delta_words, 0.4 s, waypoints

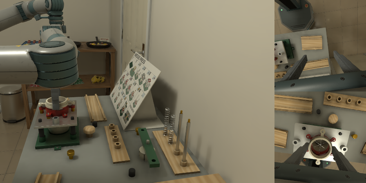R -306 384 883, 0 100 0, 24 0 -97, 87. L -391 280 1213, 1 100 0, -25 0 97, 99. Base. Camera 1326, 1 35 94, 100 -4 0

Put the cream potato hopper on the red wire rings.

R down 4 close 10 L right 0 B500500500
